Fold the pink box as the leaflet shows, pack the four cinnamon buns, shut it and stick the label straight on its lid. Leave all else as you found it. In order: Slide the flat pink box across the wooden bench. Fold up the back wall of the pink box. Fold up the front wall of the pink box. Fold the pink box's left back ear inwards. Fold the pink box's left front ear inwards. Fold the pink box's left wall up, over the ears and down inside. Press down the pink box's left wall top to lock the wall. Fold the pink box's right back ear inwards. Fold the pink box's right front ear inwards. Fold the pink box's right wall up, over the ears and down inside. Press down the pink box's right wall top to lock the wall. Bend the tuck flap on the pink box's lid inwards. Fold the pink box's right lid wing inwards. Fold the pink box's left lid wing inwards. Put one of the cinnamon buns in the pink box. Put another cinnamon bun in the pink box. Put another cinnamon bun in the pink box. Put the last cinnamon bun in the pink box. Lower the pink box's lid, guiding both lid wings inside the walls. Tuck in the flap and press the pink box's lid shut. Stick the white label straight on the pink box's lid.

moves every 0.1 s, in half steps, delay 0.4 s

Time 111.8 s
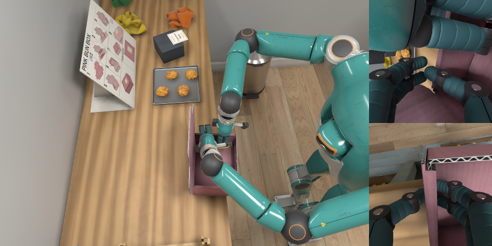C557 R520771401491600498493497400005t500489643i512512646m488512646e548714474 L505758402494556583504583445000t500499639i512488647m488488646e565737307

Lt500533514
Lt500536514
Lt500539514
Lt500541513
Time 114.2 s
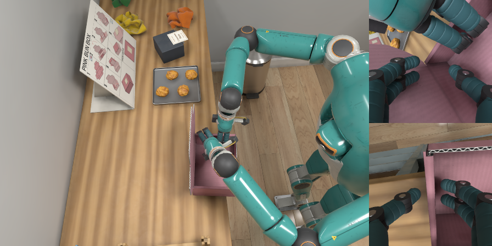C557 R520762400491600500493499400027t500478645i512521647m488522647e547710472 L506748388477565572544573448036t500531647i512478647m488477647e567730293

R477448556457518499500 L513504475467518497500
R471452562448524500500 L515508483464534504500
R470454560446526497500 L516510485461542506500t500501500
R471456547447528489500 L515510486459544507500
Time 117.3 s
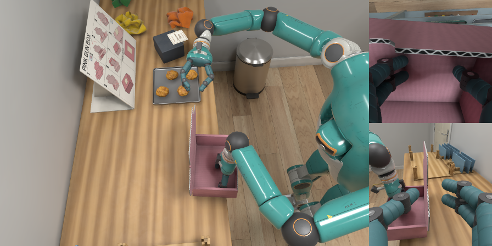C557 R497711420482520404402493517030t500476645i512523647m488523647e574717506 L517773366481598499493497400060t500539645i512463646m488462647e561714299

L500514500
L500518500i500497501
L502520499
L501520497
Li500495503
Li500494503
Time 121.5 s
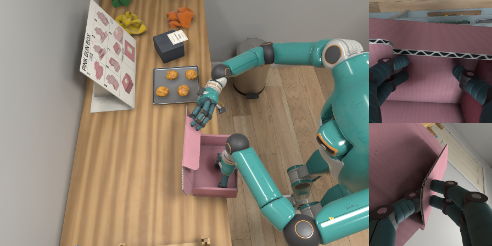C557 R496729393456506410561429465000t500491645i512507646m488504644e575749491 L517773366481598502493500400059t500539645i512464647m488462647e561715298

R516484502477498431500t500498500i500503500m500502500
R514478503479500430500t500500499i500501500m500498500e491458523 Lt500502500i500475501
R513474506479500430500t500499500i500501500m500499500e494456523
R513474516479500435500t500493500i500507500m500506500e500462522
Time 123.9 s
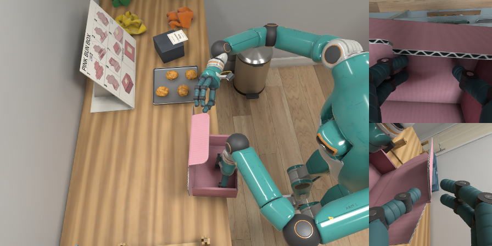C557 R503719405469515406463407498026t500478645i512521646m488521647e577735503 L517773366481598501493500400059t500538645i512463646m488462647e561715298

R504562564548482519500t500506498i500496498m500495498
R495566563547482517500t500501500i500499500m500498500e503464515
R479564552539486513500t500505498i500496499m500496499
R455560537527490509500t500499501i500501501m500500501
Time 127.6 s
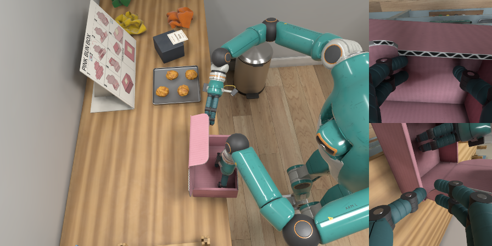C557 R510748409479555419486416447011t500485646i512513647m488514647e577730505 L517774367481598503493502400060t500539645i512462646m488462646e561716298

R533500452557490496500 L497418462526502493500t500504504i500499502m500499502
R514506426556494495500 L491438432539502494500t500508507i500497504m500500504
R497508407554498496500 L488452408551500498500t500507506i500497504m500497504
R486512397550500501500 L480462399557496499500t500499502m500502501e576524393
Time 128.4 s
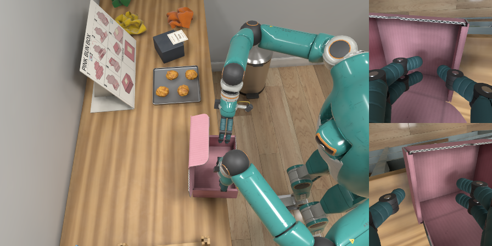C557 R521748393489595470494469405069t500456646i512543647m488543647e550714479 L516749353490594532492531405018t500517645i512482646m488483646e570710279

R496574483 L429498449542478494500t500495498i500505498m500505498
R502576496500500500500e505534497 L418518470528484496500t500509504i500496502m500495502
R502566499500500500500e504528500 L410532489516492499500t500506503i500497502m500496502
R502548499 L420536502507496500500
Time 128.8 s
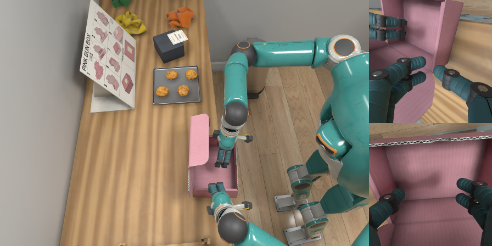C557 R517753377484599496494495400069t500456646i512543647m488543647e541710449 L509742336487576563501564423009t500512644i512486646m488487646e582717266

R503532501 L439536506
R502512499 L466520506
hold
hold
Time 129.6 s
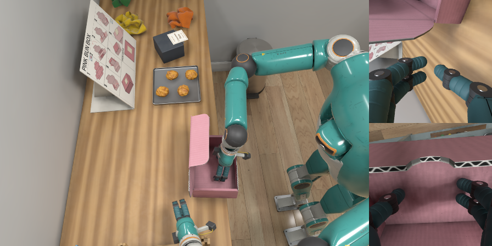C557 R516773373481598501493500400069t500456646i512543647m488543647e542718446 L482747328479555581513583446009t500514645i512487647m488487647e568720285

R503502501
hold
hold
hold
R502506499
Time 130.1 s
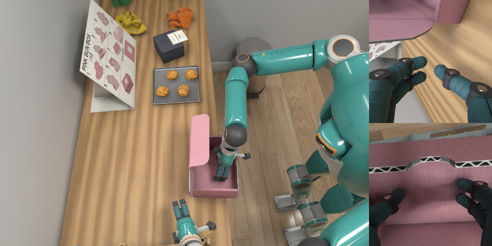C557 R516773373481598501493500400069t500456646i512543647m488543647e542719446 L482747328479555580513583446009t500514646i512487647m488487647e569720284

R500512500
R501516502
R501520502
Ri500501501
hold
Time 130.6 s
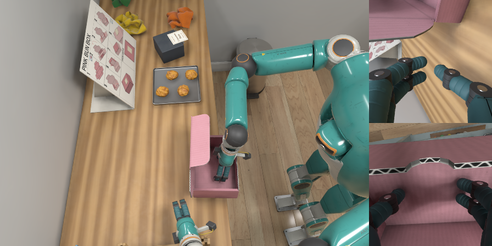C557 R517773373481598501493500400069t500456646i512542646m488543647e542719446 L482747328479556580513583446009t500514646i512487647m488487647e569720284

Ri500503502
hold
hold
R502520503 L501500513
R502524503i500504503 L505502533
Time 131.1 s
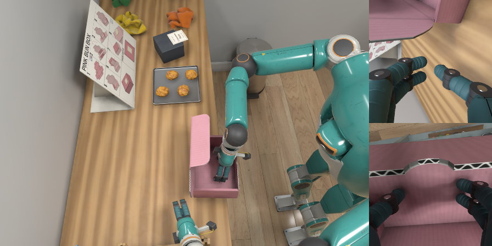C557 R517774373481598499493498400069t500456646i512542645m488543647e542719447 L482747328479556580513583446009t500514646i512487647m488487647e569720285

Rt500499500 L513504546502500499500
L523504550
Ri500505503 L540504529502504499500e528518465
L555500505502510499500e534510457
Ri500506502 L561498506500514500500
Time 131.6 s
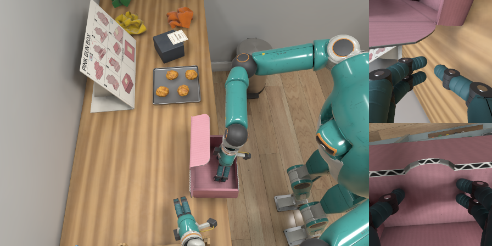C557 R517774373481598499493498400069t500456646i512542645m488543647e542719447 L483748331479556580513583446009t500514646i512487647m488487647e569722284

L558500527500514500500
Ri500507502 L544502550499506498500
L527502568500492500500
Ri500508502 L503502572503480501500
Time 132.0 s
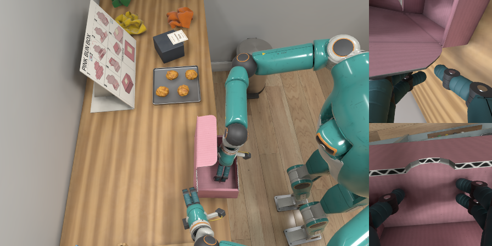C557 R517774373481598498493497400069t500456646i512541646m488543647e542719447 L491748338482555582512584446010t500514646i512487647m488487647e575725277

L484502567504476500500i500496502
Ri500509502 L477500553503484501500i500497501m500493503
L481500529501492502500i500499500m500490504e488496510
R501524502i500509502 L497500502500502500500m500490504e499494498
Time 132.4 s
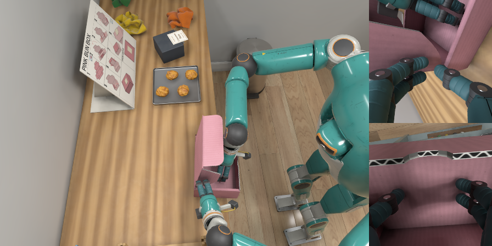C557 R517774373481598498493497400069t500456646i512541646m488543647e542719447 L501748346483555582511583446007t500514646i512490645m488488646e580728273

Ri500509502 L516498480500508500500m500491504e508496487
L527498454499518498500m500493503e517496479
Ri500510502 L533500429497526499500
L522500427497524499500
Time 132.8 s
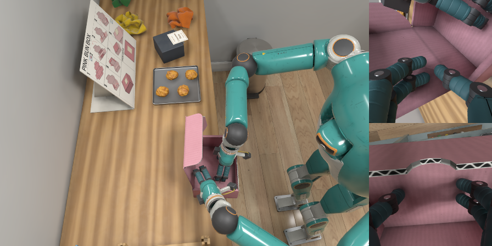C557 R517774373481598498493497400069t500456645i512542646m488543647e542719447 L498748356473554580517584449008t500514646i512487647m488491645e579730274

Rt500499499 L507500441499516498500m500502499
Ri500511502 L499500465500508500500m500504498
Rt500499500 L497500488500504500500m500504498
Rt500500501 L498502497
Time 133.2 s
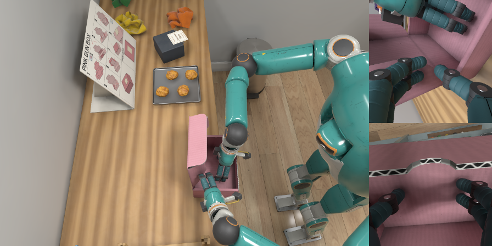C557 R517774373481598498493497400069t500456646i512542646m488543647e542720447 L504748348483555582511584446012t500514646i512487647m488483649e582729271

Ri500511502
Rt500501500i500512502 Lm500501500
hold
L496502498
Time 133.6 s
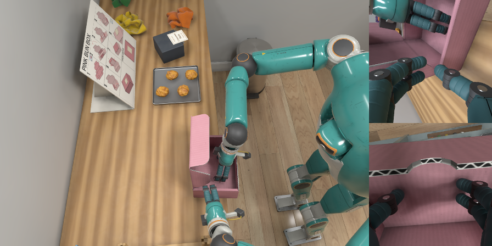C557 R517774373481598498493497400070t500455645i512542646m488543647e542720448 L505748339490555583507583445011t500514646i512487647m488485647e582728270

L493504497
Ri500512502
hold
hold
R498512501 L498500497t500507500i500494500m500494500
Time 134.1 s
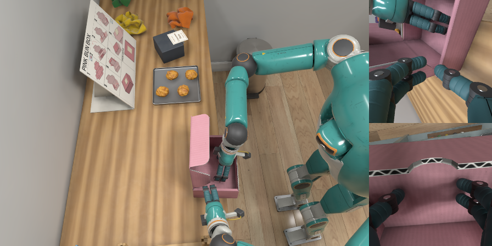C557 R517774373481598498493497400069t500456645i512542646m488543647e542720448 L505748339490556583507583445010t500514646i512487647m488487647e582728270

R496502500t500496500i500517501m500504500 L496498493497500499500t500515500i500485500m500485500
R486486497507500503500t500488500i500527498m500512499 L494494487t500519500i500481500m500481500
R475474497507498507500t500482500i500533494m500519499 L495492484496502500500
R461472499505496516500t500484500i500513498 L495492484496504500500
R451484501504494521500i500497500m500510500 L496496486494502499500i500497500
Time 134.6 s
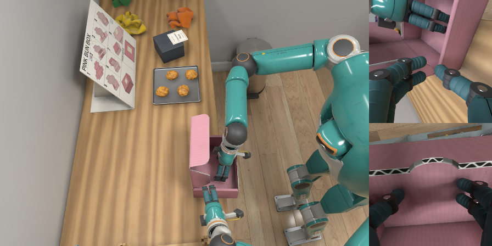C557 R517774374481598498493497400070t500456645i512543647m488543647e542719448 L505748339490556582507583445012t500515646i512486647m488486647e582728270

R444494503504490524500i500489502 L496496486496502498500
R444496503504488524500 L495494484494502499500
R446500504501488521500 L496494486494502499500
R451502508500490514500 L496496486496502500500
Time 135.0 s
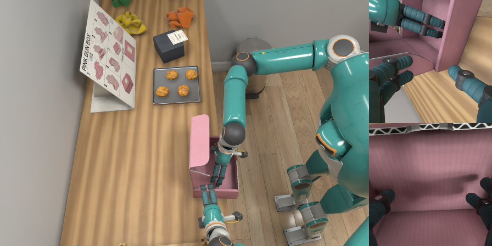C557 R511769373476597502495500400110t500440646i512574645m488559647e541716446 L503746336491558581506581442048t500533646i512468647m488468647e581725270

R451502513500492507500 L496496486496502500500
R452502514499494503500 L495494484494502499500
R453502516498494501500 L495494484494502499500
R456502517500494500500 L496494486496504500500
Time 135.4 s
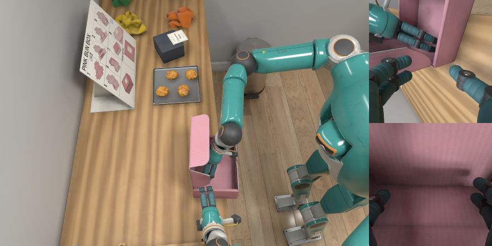C557 R499767374460592501503502400111t500436645i512564646m488563647e541714446 L503745333493561579506579439050t500534646i512467647m488467647e579723271

R456502517500494500500 L496496486494504499500
R461500513500494500500t500504500i500495500m500496500 L493494485
R488496510501500497500t500512500i500488500m500488500 L495494484497502499500
R521486503501504494500i500488500m500488500e499484506 L496494486496502500500
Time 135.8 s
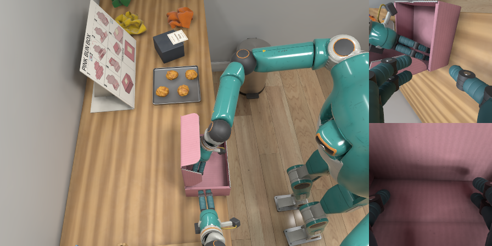C557 R489767376457590498508502400111t500436645i512564646m488564647e541714447 L502743329494564577505577436050t500534646i512467647m488467647e578720272

R553470504501508490500t500508500i500488500m500488500 L496492486494502499500
R573458513502510484500t500505500i500495500m500490500 L496492486494502499500
R576444522501510483500t500504500i500495500m500495500 L496494486494502499500
R569436529502508484500t500506500i500495500m500496500 L496494486496502500500
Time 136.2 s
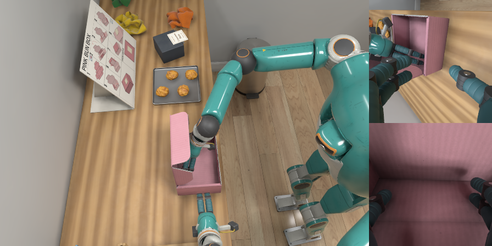C557 R482767380458591497511502401101t500440645i512558647m488559647e541714448 L500742326496566575504575434050t500534646i512467647m488467647e576718273

R553442530501504487500t500502500i500494500m500495500 L497496488496502500500
R535454525501502490500t500517499i500483499m500482498 L497498492
R517474515t500503500i500499500m500499500
Rt500506500i500497500m500498500
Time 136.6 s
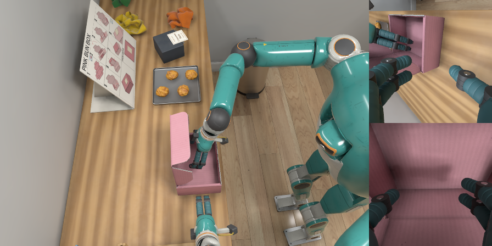C557 R495758382466594500505502400081t500449646i512548646m488546647e541708452 L500740323497569572503572431050t500534646i512467647m488467647e575715274

Rt500495500i500507500m500508500
Ri500505500m500505500
hold
hold
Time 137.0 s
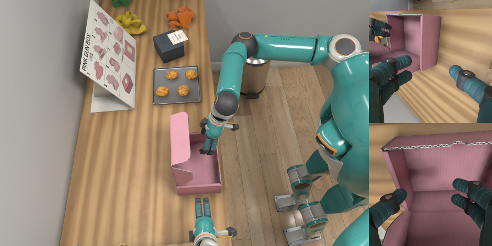C557 R504748387472596501503502400059t500460645i512537646m488536646e542704457 L499739321497571571502571429050t500534646i512467647m488467647e574713275

L502500499
R499500498 L503500501
hold
hold
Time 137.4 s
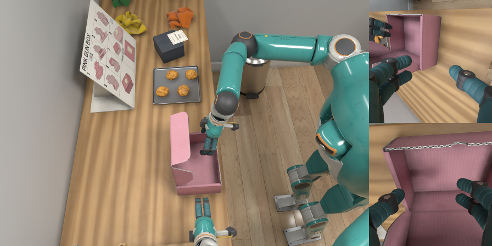C557 R504748387472596501503502400071t500456645i512543646m488543646e542704457 L499739321497571571502571429050t500534646i512467647m488467647e574713275

L500500500
hold
R502500499 L502500499
R504500495 L504500495 B501498500
R506500491 L506500491 B503495500
R508502487 L507500488 B504493500
R510502486 L509502485 B505491500
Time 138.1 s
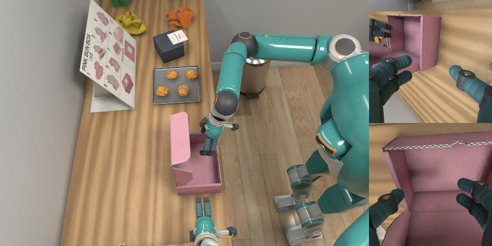C557 R504748387472596501503502400071t500455645i512544646m488543646e542703457 L499739321497571571502571429050t500534646i512467647m488467647e574714274

R514500481 L513502480e514494484 B505489500
R516498477 L516500477e517494482 B506488501
R515500476 L517498479e517498482 B507488501
R515504476 L518502476 B507487500
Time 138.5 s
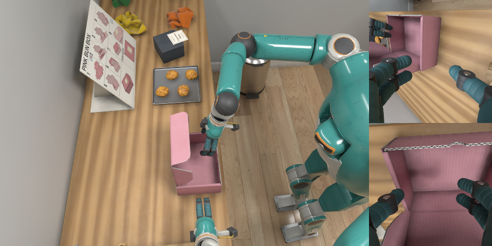C557 R504748387472596501503502400071t500455645i512544646m488543646e540704457 L499739321497571571502571430050t500534646i512467647m488467647e574714275

R517502475 L516502473 B507487500
R518498476 L518500476 B507487500
R516500477 L517498479 B506488500
R513502480 L513500480 B506489500
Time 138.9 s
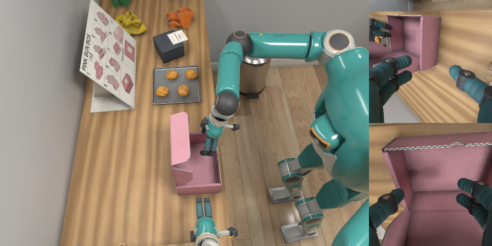C557 R504748387472596501503502400071t500455645i512544646m488543646e537703458 L500739321497571571502571429050t500534646i512467647m488467647e575713275

R511500484 L511500484 B505491500
R508500487 L509500485 B504492500
R508500490 L507500488 B503495500
L504500495 B501497501
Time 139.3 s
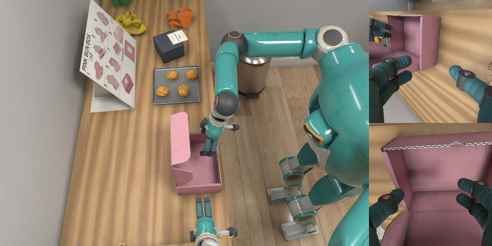C557 R504748387472596501503502400071t500455645i512544646m488543646e533704459 L500739321497571571502571429050t500534646i512467647m488467647e575714277

hold
hold
hold
hold
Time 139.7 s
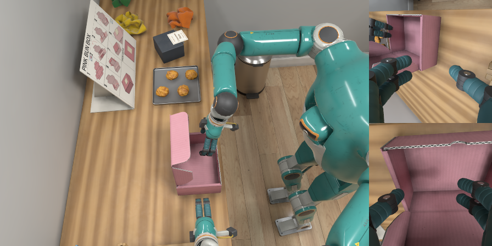C557 R504748387473596501503502400071t500455645i512544646m488543646e530704459 L499739321497571571502571429050t500534646i512467647m488467647e574714278

R497500525499500498500
R497498554498500497500
R497496590498500494500
R494496616499500491500
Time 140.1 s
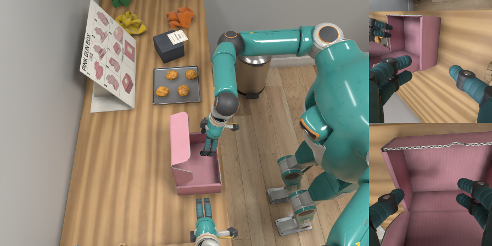C557 R504748387472596501503502400071t500455645i512544646m488543646e530704459 L500739321497571571502571429050t500534646i512467647m488467647e575714278

R489500626499500491500
R484506627499500491500
R478512624500500488500
R471518621500500486500
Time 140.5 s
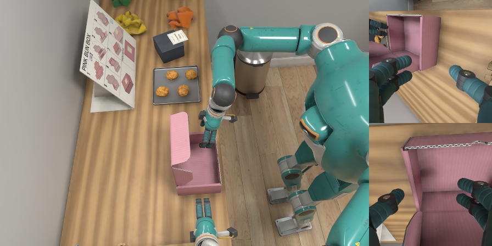C557 R503748398475597500503501400071t500455645i512544646m488543646e531704470 L499739321497571571503571430050t500534646i512467647m488467647e575714278

R466524620502500484500e541494567
R463526619502500484500
R461526620502502484500
R462528615500502486500
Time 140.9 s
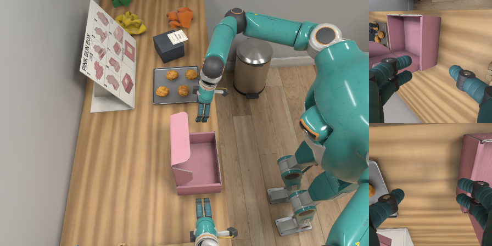C557 R500749425482598499504500400071t500455645i512544646m488543646e539705493 L499739321497571571503571430050t500534646i512467647m488467647e575714278

R472520592500500488500
R480514565502500492500
R490508533502500496500
R497504509
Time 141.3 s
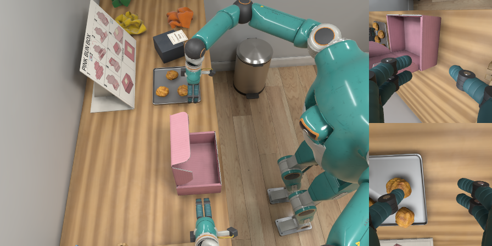C557 R492754451493600500503500400071t500455645i512544646m488543646e547704506 L499739321497571571503571429050t500534646i512467647m488467647e575713278

hold
hold
R497510499t500501500i500499500m500499500
R490522499t500502500
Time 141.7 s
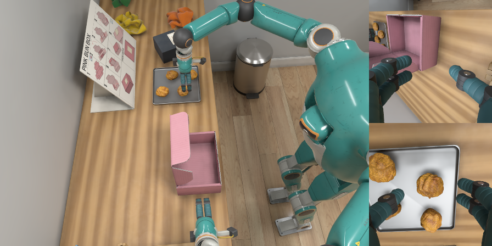C557 R488758466500600500503500400071t500455645i512544646m488543646e549705509 L499739321497571571503571429050t500534646i512467647m488467647e575713278

R486536500i500497500m500498500
R481546500i500499500
R484548501t500503500i500497500m500497500
R488544500t500502500i500499500m500499500
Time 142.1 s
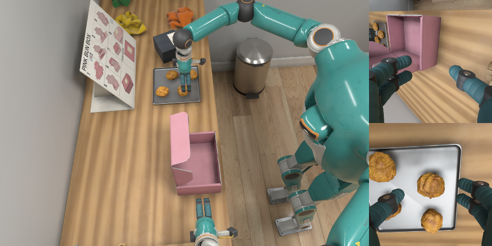C557 R487759466500600500503500400071t500456645i512544646m488543646e549705508 L499739321497571571502571429050t500534646i512467647m488467647e575713278

R496532500i500499500m500499500
R498520501t500507500i500493500m500493500
Rt500512500i500488500m500488500
Rt500512500i500488500m500488500
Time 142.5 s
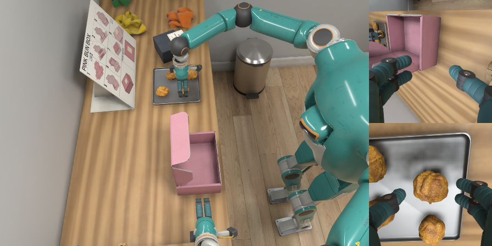C557 R484769466500600500503500400066t500458645i512541646m488541646e547710506 L499739321497571571503571429050t500534646i512467647m488467647e575713278

Rt500512500i500488500m500488500
Rt500504500i500496500m500496500
hold
R500498500t500502500i500499500m500499500
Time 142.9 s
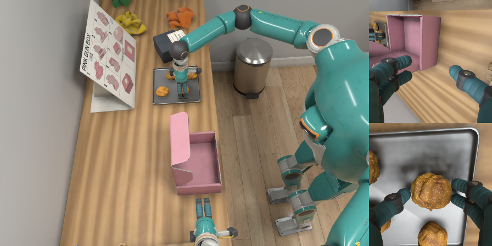C557 R483772466500600500503500400050t500467645i512534647m488533647e547712505 L499739321497571571502571429050t500534646i512467647m488467647e575713278

R500486500
R501472497
R506458484499500503500t500502499e499476503
R514448467499500506500t500502499m500498499e497472502
R526448440500500507500e498478501
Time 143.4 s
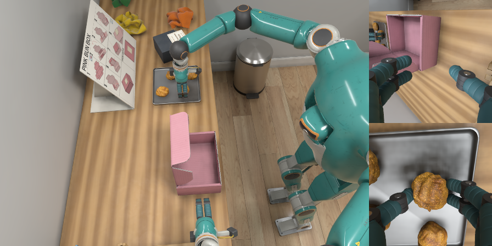C557 R483772466500600500503500400040t500471646i512528647m488528647e547712505 L499739321497571571503571429050t500534646i512467647m488467647e575713278

R537452414500500512500i500498500e493484493
R546456394500500514500
R551460384499500517500
R552462378498500518500
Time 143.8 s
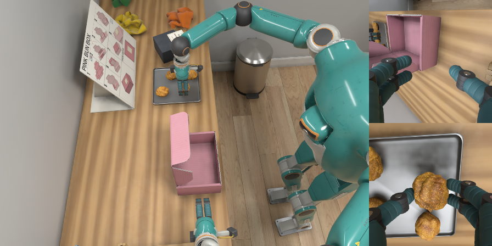C557 R485764463498600500503500400038t500472646i512528647m488528647e547708506 L499739321497571571503571429050t500534646i512467647m488467647e575714278

R548464379496500517500m500499500
R535472377497500514500
R523482378496500512500
R511492376493498507500e463500410
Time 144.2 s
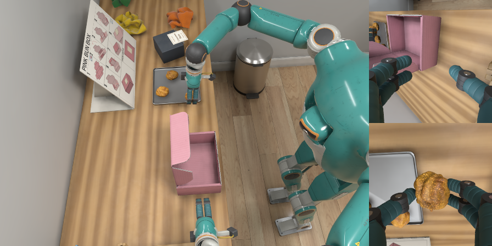C557 R494754441487599500503500400037t500473645i512527647m488527646e544705502 L499739321497571571502571429050t500534646i512467647m488467647e574714278

R500500379490498507500e471500407
R493504378490500507500
R489506381489498505500
R486518390491498504500
